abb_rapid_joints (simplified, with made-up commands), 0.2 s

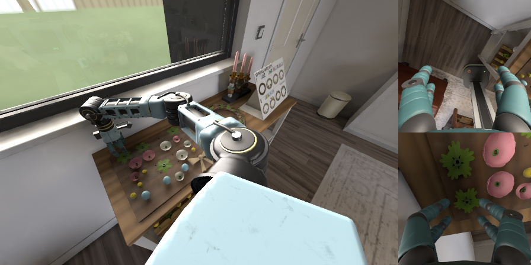R joints 75 41 -77 66 -102 88 63, 581 -298 75, 0 0 -100, -78 63 0, 50, tips 19 -33 131, 19 33 131, -19 33 131, -19 -33 131. L joints 112 36 -99 76 -74 98 -50, 543 199 283, 0 0 -100, 0 -100 0, 112, tips 19 66 131, 19 -66 131, -19 -66 131, -19 66 131. Torso joints 700. Base. Head -67 45. Camera 87 -75 582, 27 -65 -71, -92 -39 0
T_ROB_R: MoveAbsJ [74.7,41.0,-77.2,66.0,-101.7,87.6,62.7], v10, fine, tool0;
T_ROB_R: g_MoveTo 50.1;
T_ROB_R: Set_thumb [18.8,-33.5,130.7];
T_ROB_R: Set_index [18.6,32.8,131.1];
T_ROB_R: Set_middle [-18.6,33.3,131.1];
T_ROB_R: Set_ring [-18.6,-33.1,131.0];
T_ROB_L: MoveAbsJ [111.9,35.6,-98.7,76.1,-73.8,98.2,-49.6], v10, fine, tool0;
T_ROB_L: g_MoveTo 111.7;
T_ROB_L: Set_thumb [18.6,66.1,131.0];
T_ROB_L: Set_index [18.6,-66.1,131.0];
T_ROB_L: Set_middle [-18.6,-66.1,131.0];
T_ROB_L: Set_ring [-18.6,66.1,131.0];
Set_torso [700.0];
Set_base [0.0,0.0,0.0];
Set_head [-66.9,45.3];

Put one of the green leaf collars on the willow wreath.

T_ROB_R: MoveAbsJ [74.2,41.6,-76.6,67.6,-102.0,88.0,76.0], v40, fine, tool0;
T_ROB_R: g_MoveTo 50.3;
T_ROB_R: Set_thumb [18.8,-32.7,131.2];
T_ROB_R: Set_index [18.6,32.8,130.9];
T_ROB_R: Set_ring [-18.6,-33.4,131.2];
Set_base [0.0,0.2,0.0];
